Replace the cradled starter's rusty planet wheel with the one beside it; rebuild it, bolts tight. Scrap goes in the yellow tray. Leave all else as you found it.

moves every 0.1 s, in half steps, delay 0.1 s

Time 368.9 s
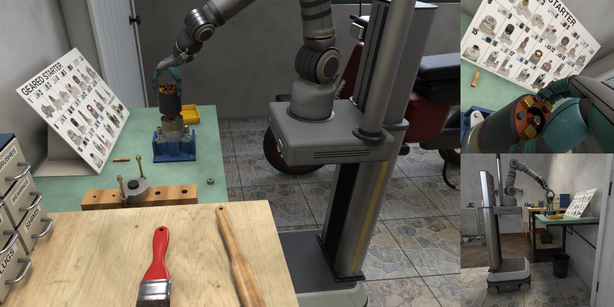C532 R455587477500600500409500541060t514504605i520577605m504577605e549507483

R498408500
R498414500
R495422491
R484460464500496500500
R470502432500492500500t501536492m501482497
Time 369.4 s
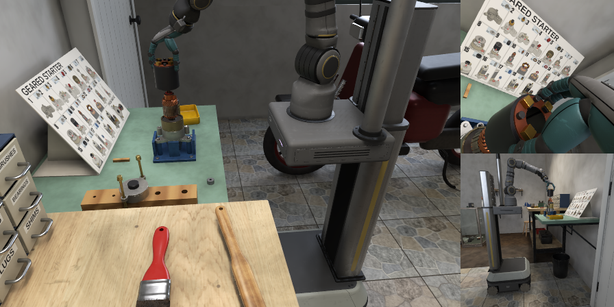C532 R454568476500600500409500541060t514505605i520577605m504577605e554506486

R459538406500488500500
R452550397500486500500
R452556397500486502500
R454558398500486502500
R457568404498486502500
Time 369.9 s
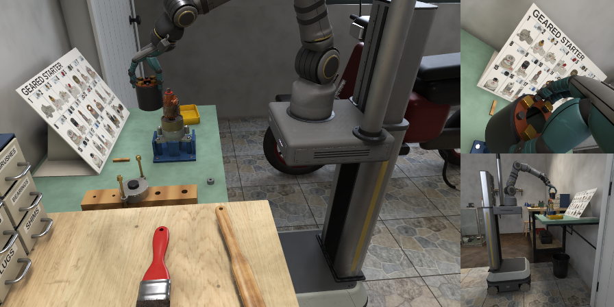C532 R444578455500600500405500532060t513505605i521577605m505577605e543509477

R464580417498486500500
R473598440
R482610464
R492620485
R498620496
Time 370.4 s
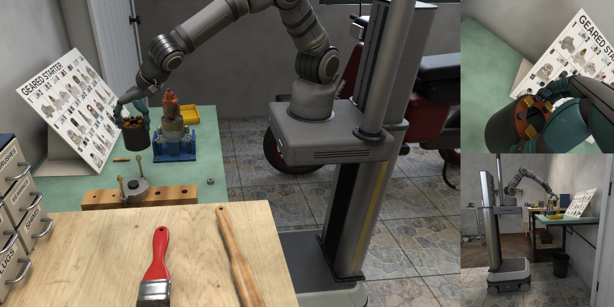C532 R437600439501600500403501525060t513505605i521577605m505577605e530519465

R502612502
R502596504
R500570504
R500544502
R502518502
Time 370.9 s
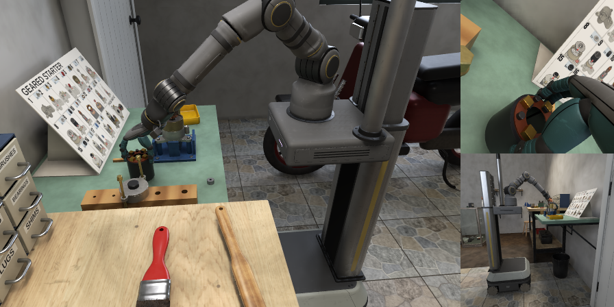C532 R437623439500600500403500525060t513505605i521576605m505577605e523529456

hold
R502498504
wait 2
R500502502t500519498i498490500m501491499
Rt499500500i499500500m500499500
Rt500499500i500501500m500501500
Rt500499500i500502500m500502500
Rt500499500i500502500m500502500
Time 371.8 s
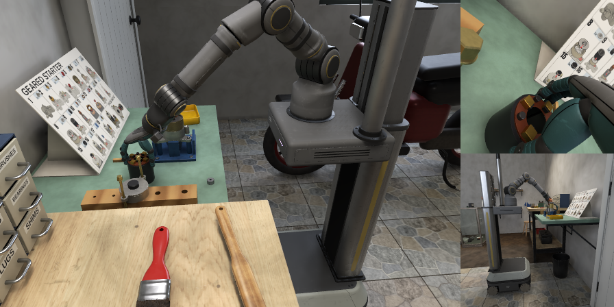C532 R437625439500600500403500525063t513502604i521578605m505578605e523531455

Rt500498500i500503500m500503500
Rt500490499i500508500m500508500
Rt500488499i499510499m500509500
Ri499507499
Rt500496499
hold
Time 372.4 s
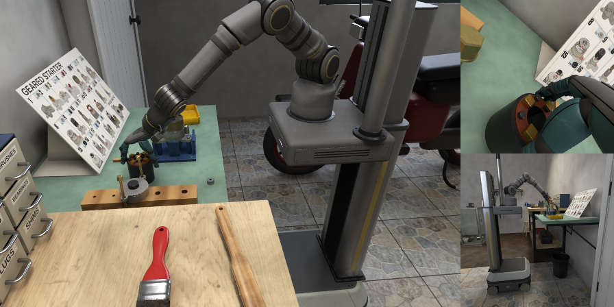C532 R437625439500600500403500525081t513490603i520589604m505588605e523531455

Rt500501500i500499500m501500500
R500486502
R500462502
R500432504
R501404506
R505394513t500510501i500491501m500494500
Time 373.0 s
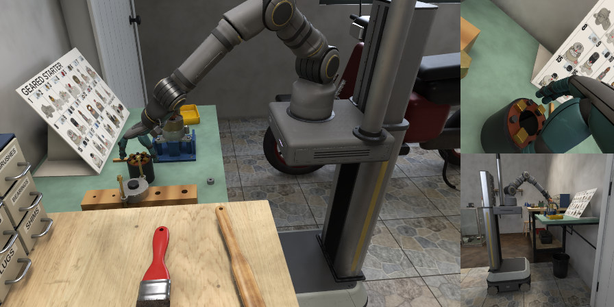C532 R437619439500600500403500525081t513491603i520588604m506589605e524528457

R511396524500502500500t500516501i500486501m500488500
R517408538500506500500t500516501i500486501m500488500
R522420551500508500500t500513500i500488500m500488500
R525428559500510500500t500506500i500495500m500489500
R526432564500510500500t500504500i500496500m500495500
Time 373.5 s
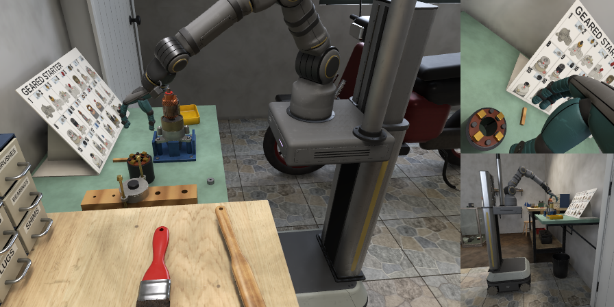C532 R440597445500600500404500528056t513507604i520573606m506577605e532517466

R528434566500510498500i500497500m500495500
R528434566500508498500t500508500i500496500m500499500
R528442566500508498500t500501500i500499500m500498500
R530452566502510500500t500508499i500496499m500496499
R530468568502510500500t500497500i500501500m500499500
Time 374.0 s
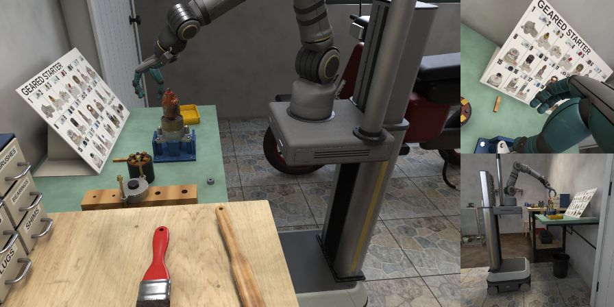C532 R447582459500600499406500535042t513514604i520567605m506569605e543509476

R528484568500508500500i500501500
R526496566500506498500
R523502559500506498500
R517504544
R509502525
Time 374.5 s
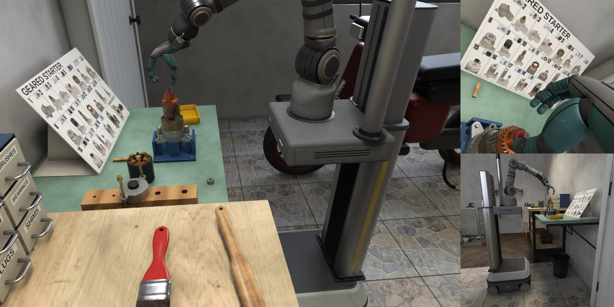C532 R454578474500600500409500540044t513511604i520568605m506568605e551506484

R503500508500502500500
hold
R498500500
hold
R498508500
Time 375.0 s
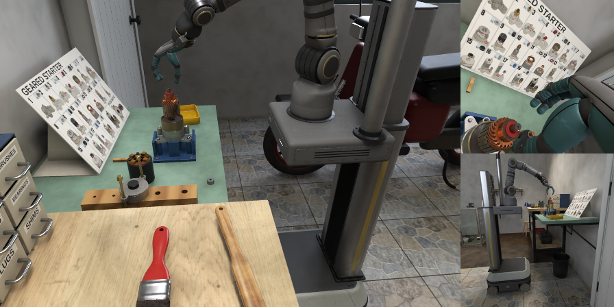C532 R455579477500600500409500542044t513511604i520568605m506568605e552506485

R498524500
R498538500
R498546500498500500500
R498546500
R500544502
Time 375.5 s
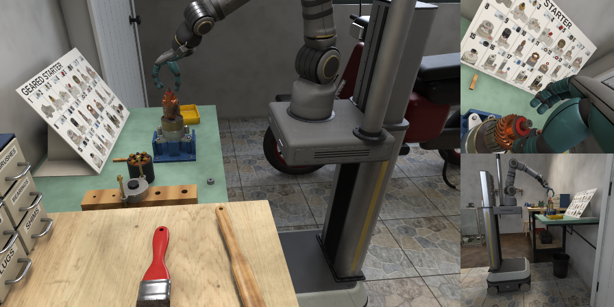C532 R455585477500600499409500542044t513511604i520568605m506568605e550506484

R500534502
hold
hold
hold
Rt500505500i500495500m500495500
hold
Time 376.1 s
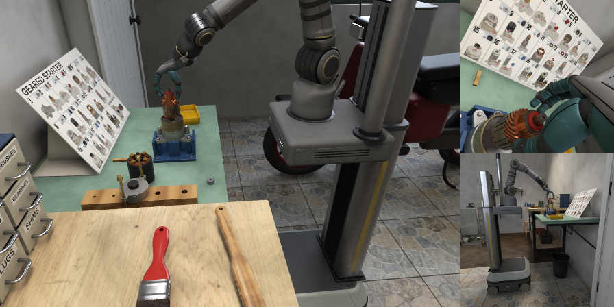C532 R455591477500600499409500542044t513511604i520568605m506568605e548507482

Rt500505500i500495500m500495500
Rt500504500i500495500m500495500
Rt500504500i500495500m500495500
Rt500504500i500495500m500495500
Rt500504500i500495500m500495500
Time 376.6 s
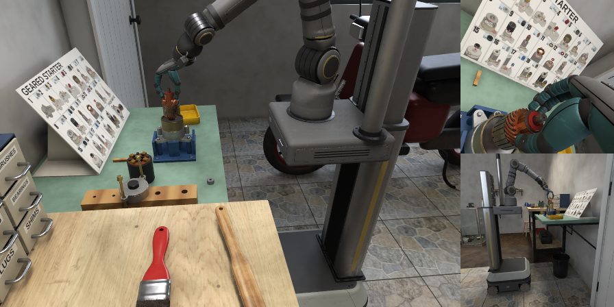C532 R455591477500600499409500542031t513517605i520561605m506561605e548507482

Rt500504500i500495500m500495500
Rt500504500i500495500m500495500
Rt500501500i500499500m500499500
Rt501513497i499495499m499495498
Rt502526491i498489496m499489495
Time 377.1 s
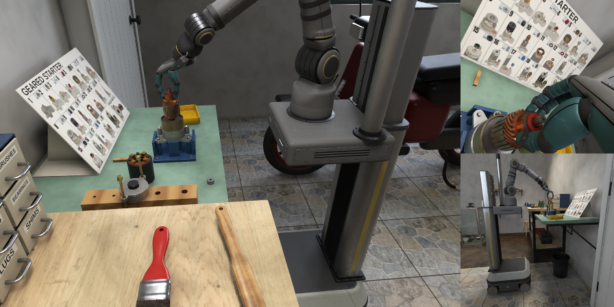C532 R455591477500600499409500542024t513519605i520556606m506556606e548507482

Rt503534486i498484494m499485493
Rt503531486i498484494
Rt503532486i498483494m499483493
Ri497483494
Rt503528489i497485495m500484493
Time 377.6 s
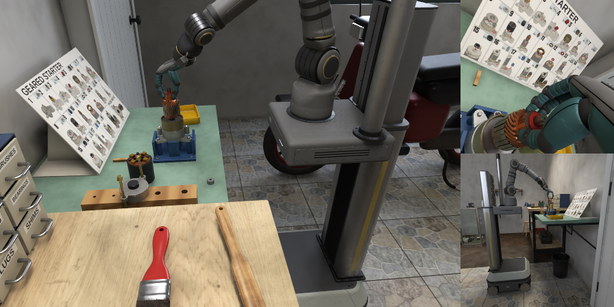C532 R455591477500600499409500542020t513523604i521554605m505556605e548507482

Rt502522492i497489496m501486494
hold
hold
R500486502m500487495
R500472502
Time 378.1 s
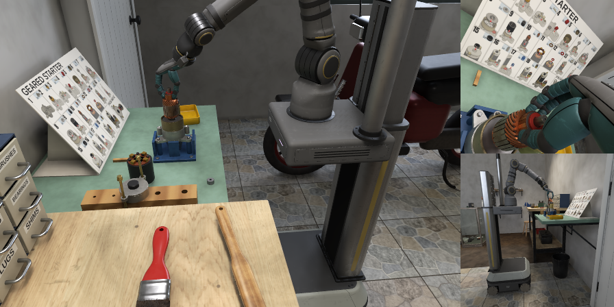C532 R455591477500600499409500542020t513523604i521554605m505556605e548507482

R498458500t503524491m500486494
R500452500t503527489i497487495m500484493
R501448494500498502500t504530487i497485494m500483492
R504452482500496500500t504531486i497484494m499482492
R512468455500490500500
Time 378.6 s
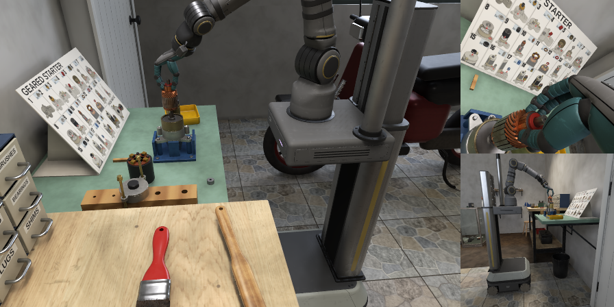C532 R455583476500600499409500542020t513523604i521554605m505557605e551506484

R517486426500486500500
R524500402500482500500
R527504391500480500500
R530506385500478500500
R530506383500478500500
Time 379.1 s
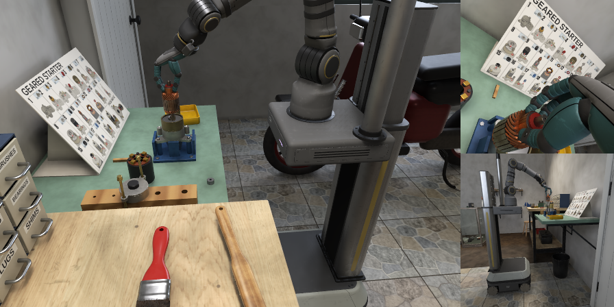C532 R459580460500600499405500532019t513523604i521553605m503556605e553506483

R528504383500478500500
R528504385500480500500
R528504385500480500500m502482491
R530506385500478500500
R530506385500478500500
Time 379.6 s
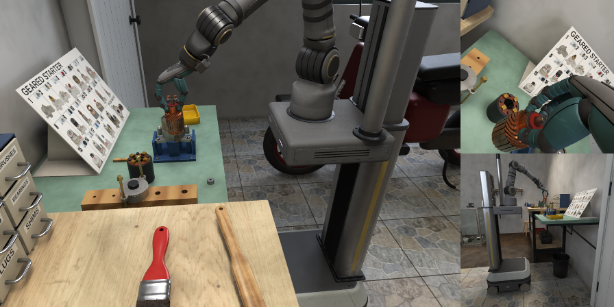C532 R465582432500600500401500515019t513523604i521553605m503556605e550507476

R527508391500478500500
R521522412498482500500
R516538435498488500500
R510548467
R503546488
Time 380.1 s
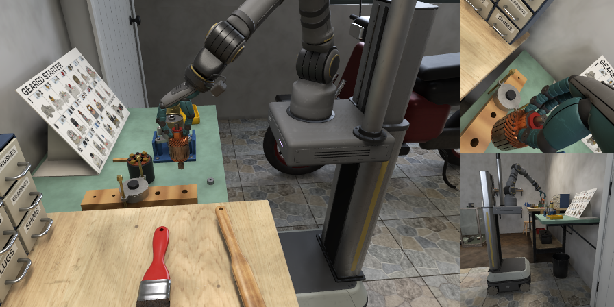C532 R471587409500600500400500500019t513523604i522553605m506556605e546511467

R500530500
hold
hold
hold
R500496504
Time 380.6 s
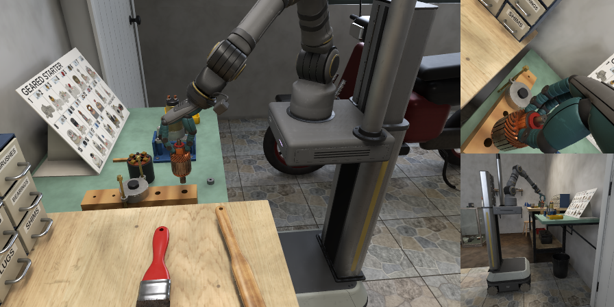C532 R471594407500600500400500500019t513523604i522553605m506556605e544513464

hold
R500502504
R500514504
R500524504
R499528506500498498500
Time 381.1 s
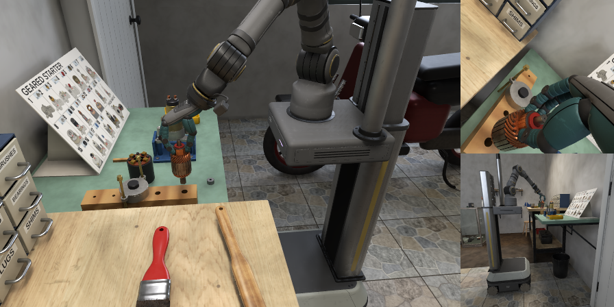C532 R471595407500600500400500500019t513523604i522553605m506557605e544513464

R499524506e499506488
R501520506
R502514502
R500510502
R498506502
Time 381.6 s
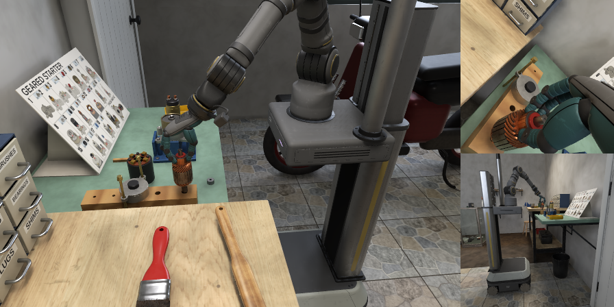C532 R472602408501600500400501499019t513523604i522553605m506557605e543514461

R500502502i495484494
hold
hold
hold
hold
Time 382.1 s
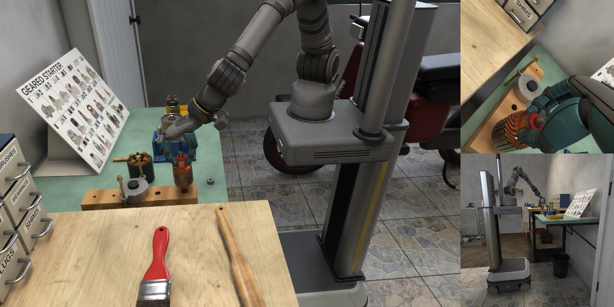C532 R472603408501600500400501499020t513523604i519554605m506556605e543515460

hold
hold
R500494504
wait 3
R500508502
R502520502
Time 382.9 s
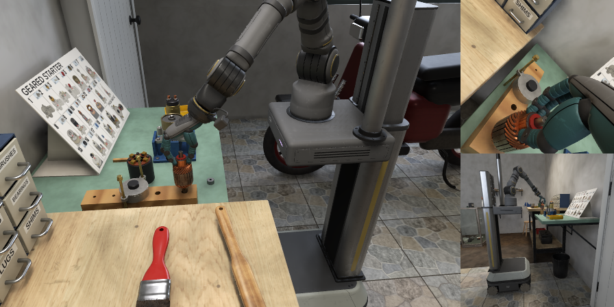C532 R471603408501600500400501499019t513523604i519553605m506556605e543515461

R502528502
R500526502
R500516504
R500506504t503531487i499485494
hold
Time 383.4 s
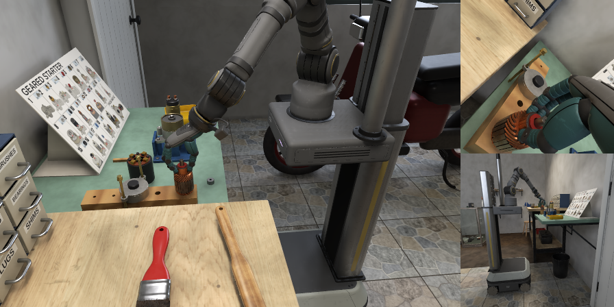C532 R472609408501600500400501499019t513523604i519553605m506556605e542516458

hold
hold
R500502502t501517495i498493498m499491496
Rt500501500i499500500m499500500
Rt500499500i500501500m500501500
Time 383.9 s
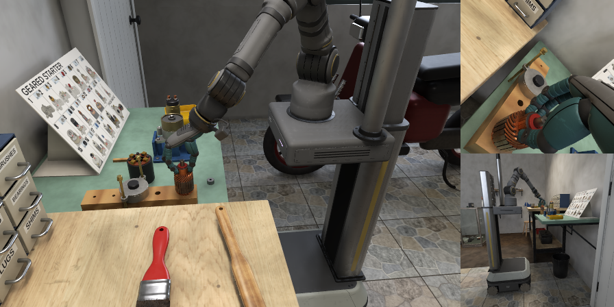C532 R472609408500600500400500499020t513522604i521552605m506556605e542516458

Rt500499500i500502500m500502500
Rt500499500i500502500m501502500
Rt500498500i500503500m500503500
Rt500492499i499509500m500508500
Rt500491499i499512500
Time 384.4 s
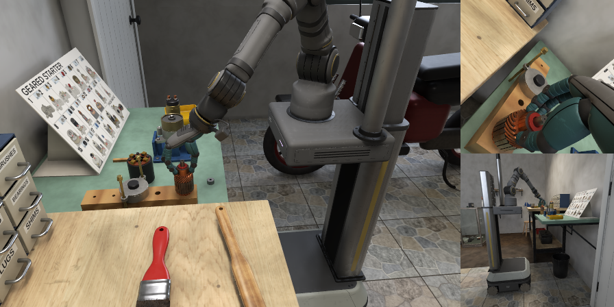C532 R472609408501600500400501499026t513519605i521556605m506559605e542517458

Rt500494500i499509500m500505500
Rt500498500i500503500
R498484502t500497500i500503500m500504500
R498462502t500492500i500508500m500509500
R497440512498502500500t500487500i500514500m500514500
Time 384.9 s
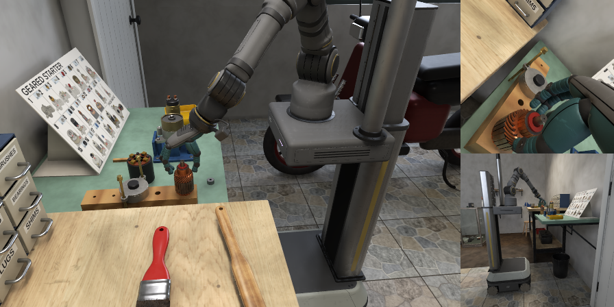C532 R472609408501600500400501499042t513512604i520566605m506566605e542516458

R492428531500506500500t500483500i500517500m500517500
R485436561500512500500t500485499i500513500m500515500
R477460588500516500500i500509499
R473486607500520500500
R472498615500520500500
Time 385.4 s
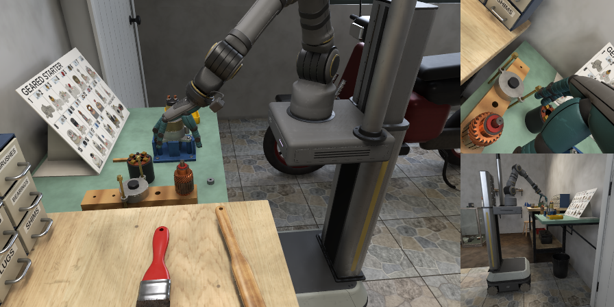C532 R469596417500600499400500505081t513492604i520587605m506587606e545511467

R472502617502522500500
R472502615502522500500
R472502615502522500500
R470502615500520500500
R470502615500520500500
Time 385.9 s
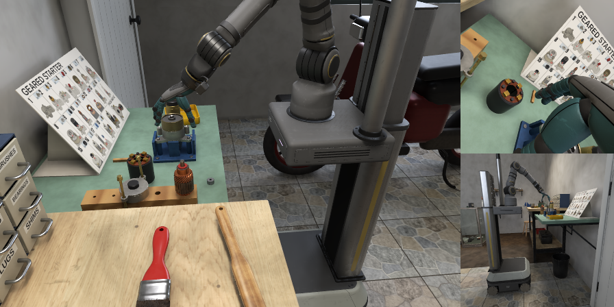C532 R463596443500600500402500522081t513491603i520587605m506588605e547508475

R470502615500520500500
R473502609500520500500
R476500598500518500500
R480500578502516500500
R485500559502512500500
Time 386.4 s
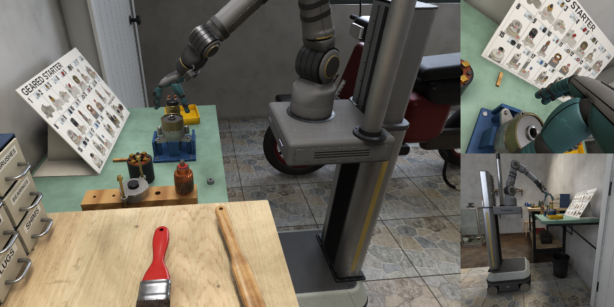C532 R457596469500600499407500536081t513491603i520587605m506588605e547508480

R489500537
R494500519
hold
hold
hold
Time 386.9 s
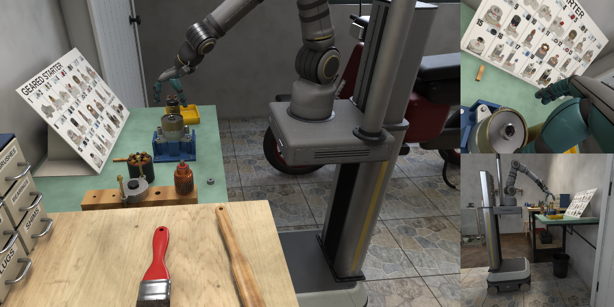C532 R455596477500600500409500541081t513491603i520587605m506588605e546508480

hold
hold
R500500500
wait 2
R498500500m499500500
Rt500499500i498502499m499488500
Ri495502499m498463488
Ri494502499m499452468
Ri495503499m500463461
Rm501482471
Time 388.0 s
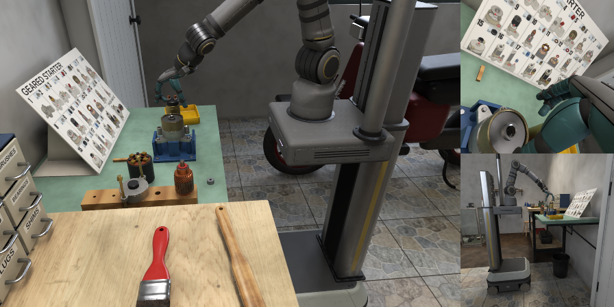C532 R455597477500600500409500541068t513490603i516587605m504555595e545508480

hold
Rm501498494
Rm500499495
R500504502t499505501i499494501
R500508502t500509500i499489495m500500498
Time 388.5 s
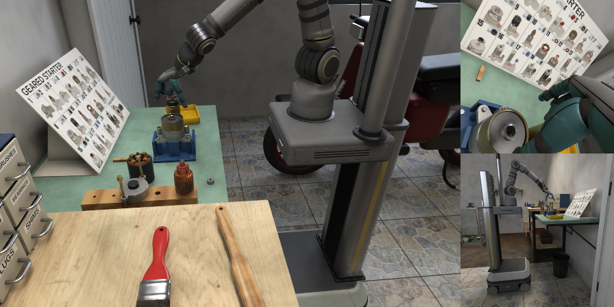C532 R455597477500600500409500541060t513490603i513588604m505537564e545508480

R500514502t500511495i500488492
R500514500t500513489i500491489
R500516500t500512487i500492488
R498514500t500511490i500490493
R498516502t501509496i501493498
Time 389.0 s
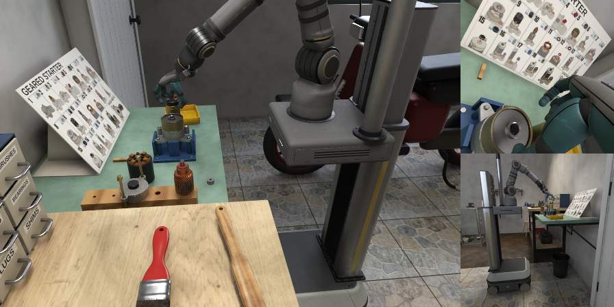C532 R455599477500600500409500541035t513506596i513571595m505537562e544508479

R498516502t500501500i500499500
R500516502t500503499i500498499
R500516502t499501499
R500516502t500504498i501495498m500500499
R500516502t500505498i501494498m500500497
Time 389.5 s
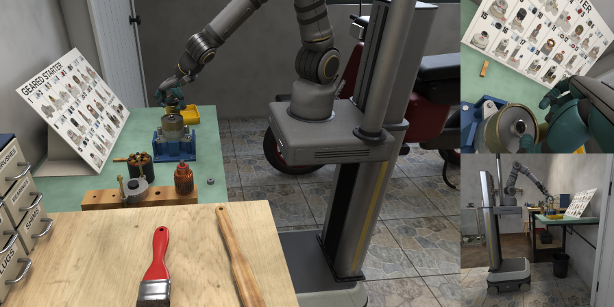C532 R455603477500600500409500541024t513514591i513564591m505537562e542509478

R500514502t501502500i500499501m500500501
R500514502i500499501m500500501
R498516502i499502501
R498516500i500499500
R498516500i500501500
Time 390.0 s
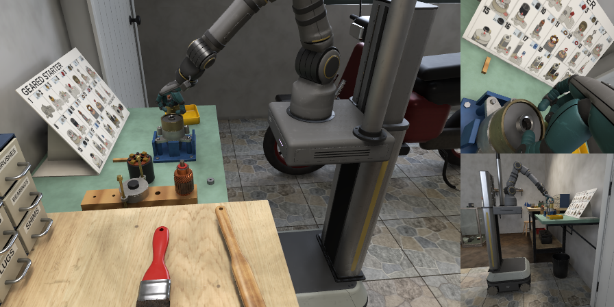C532 R455607477500600500409500541019t514517591i514561591m505537562e540510476

R500518502
R500520502
R500520502
R500516500
hold
